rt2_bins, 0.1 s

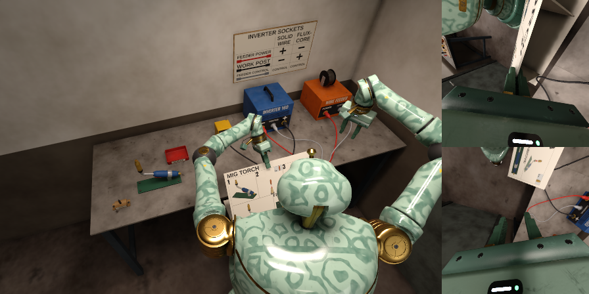R 476 -258 1287, 1 1 -100, 64 77 1, 37. L 471 35 1080, -47 -34 -81, 78 28 -57, 3. Base. Camera -268 191 2020, 67 5 -74, 4 -100 -3

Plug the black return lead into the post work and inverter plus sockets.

0 128 128 128 128 128 128 170 128 128 128 128 128 128 255 131 129 128
